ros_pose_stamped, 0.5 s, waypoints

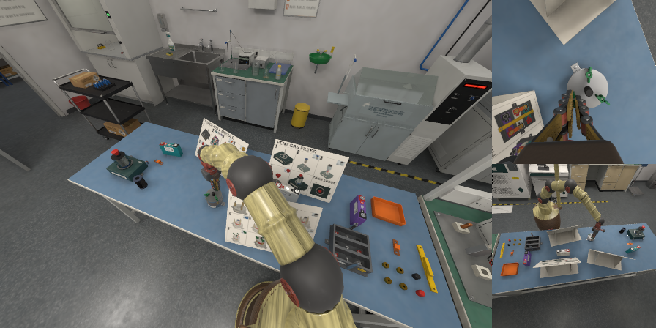R 539 508 107, 1 -1 -100, -82 57 -1, 3. Base. Camera 55 217 921, 65 14 -75, 22 -97 0
pose: {position: {x: 0.5388, y: 0.5077, z: 0.1072}, orientation: {x: -0.462, y: 0.887, z: -0.005, w: 0.001}}
gripper: {position: 0.0032}
base: {forward: 0.0000, left: 0.0000, turn_left: 0.000}

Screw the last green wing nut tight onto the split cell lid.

pose: {position: {x: 0.5391, y: 0.5074, z: 0.1086}, orientation: {x: -0.462, y: 0.887, z: -0.005, w: 0.001}}
gripper: {position: 0.0182}
